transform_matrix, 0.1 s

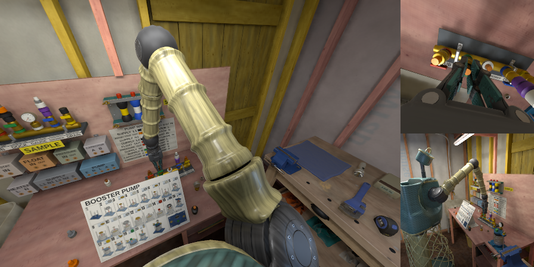R 703 -337 132, -1 -1 -100, -35 -94 1, 11. Base. Head -49 35. Camera 106 -67 822, 53 -62 -58, -76 -65 0
matrix: 0.938 -0.347 -0.010 0.703 -0.348 -0.938 -0.008 -0.337 -0.007 0.011 -1.000 0.132; gripper: 0.011
base: 0.000 0.000 0.000
head: -0.859 0.618

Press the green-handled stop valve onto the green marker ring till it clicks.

matrix: 0.938 -0.348 -0.010 0.704 -0.348 -0.938 -0.005 -0.336 -0.007 0.009 -1.000 0.118; gripper: 0.000
head: -0.858 0.619
